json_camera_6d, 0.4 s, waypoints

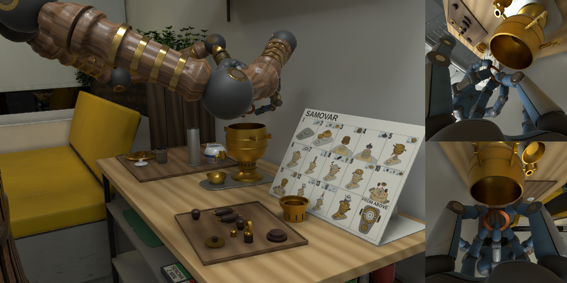R 122 -126 1369, -29 56 77, -87 -49 2, 61, tips 0 -40 178, 40 0 178, 0 41 178, -40 0 178. L 109 -147 1389, 35 81 -48, -28 57 77, 0, tips 0 10 179, 117 0 177, 0 -10 178, -124 0 173. Base. Camera 451, -4 -98 -22
{"right": {"position": [0.122, -0.126, 1.369], "rotation": [-0.390, 0.667, -0.634, -0.873, -0.487, 0.025], "gripper": 0.061, "thumb": [0.000, -0.040, 0.178], "index": [0.040, 0.000, 0.178], "middle": [0.000, 0.041, 0.178], "ring": [-0.040, 0.000, 0.178]}, "left": {"position": [0.109, -0.147, 1.389], "rotation": [-0.896, 0.135, -0.423, -0.277, 0.573, 0.771], "gripper": 0.000, "thumb": [0.000, 0.010, 0.179], "index": [0.117, 0.000, 0.177], "middle": [0.000, -0.010, 0.178], "ring": [-0.124, 0.000, 0.173]}, "base": [0.000, 0.000, 0.000]}

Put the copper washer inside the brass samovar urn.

{"right": {"position": [0.130, -0.143, 1.346], "rotation": [-0.390, 0.667, -0.635, -0.873, -0.487, 0.025], "gripper": 0.075, "thumb": [0.000, -0.047, 0.178], "index": [0.047, 0.000, 0.179], "middle": [0.000, 0.048, 0.178], "ring": [-0.047, 0.000, 0.178]}, "left": {"position": [0.108, -0.147, 1.390], "rotation": [-0.896, 0.135, -0.423, -0.277, 0.573, 0.771], "gripper": 0.000, "thumb": [0.000, -0.002, 0.173], "index": [0.116, 0.000, 0.177], "middle": [0.000, 0.004, 0.170], "ring": [-0.119, 0.000, 0.176]}, "base": [0.000, 0.000, 0.000]}
